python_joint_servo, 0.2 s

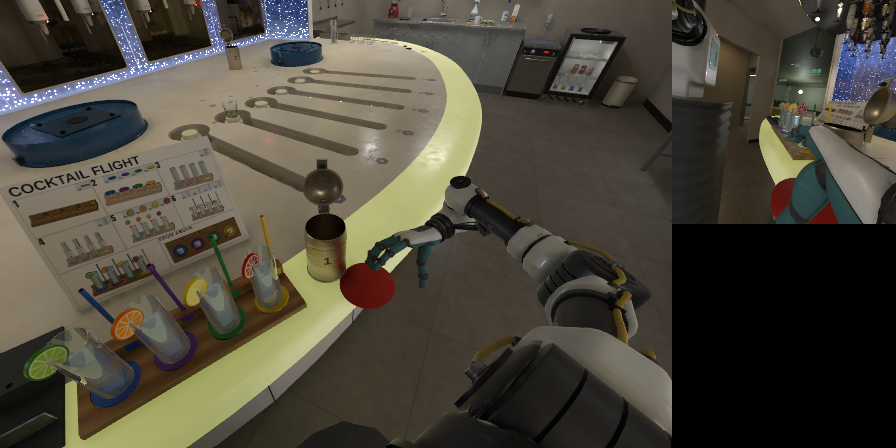R joints 2 67 74 144 -101 -67, 299 -398 84, -28 68 -68, 43 72 55, 96, tips 15 -24 116, 21 118 117, 4 119 118, -13 119 114, -28 114 95. Torso joints 405. Base. Head -35 41. Camera 63 -55 595, 60 -43 -67, -58 -81 0
arm.servo_j([0.037, 1.172, 1.289, 2.513, -1.769, -1.176])
arm.gripper.move(0.096)
arm.move_thumb(0.015, -0.024, 0.116)
arm.move_index(0.021, 0.118, 0.117)
arm.move_middle(0.004, 0.119, 0.118)
arm.move_ring(-0.013, 0.119, 0.114)
arm.move_little(-0.028, 0.114, 0.095)
torso.move(0.405)
base.move(0.000, 0.000, 0.000)
head.move(-0.619, 0.722)

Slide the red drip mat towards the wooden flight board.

arm.servo_j([0.020, 1.190, 1.364, 2.452, -1.777, -1.309])
arm.move_little(-0.028, 0.115, 0.094)
head.move(-0.617, 0.722)
